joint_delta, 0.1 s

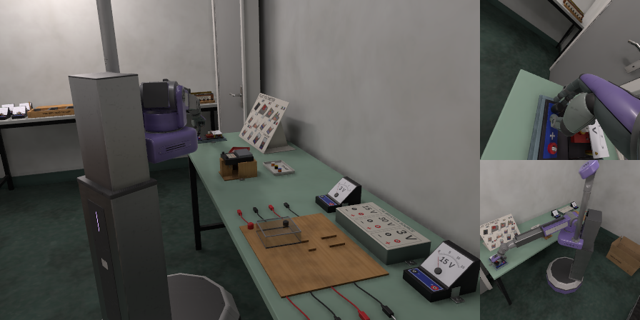R joints -42 78 257 -4 -42 5, 660 567 42, 0 -2 -100, 78 63 -1, 25, tips 14 27 121, 24 67 123, 6 68 122, -8 30 71, -17 30 62. Torso joints 696. Base. Camera -778 -1274 606, 67 68 -31, 71 -71 -4

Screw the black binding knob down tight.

R538503516743455094499t501501501i500501500m501499501r499501503l499502506 B500500500
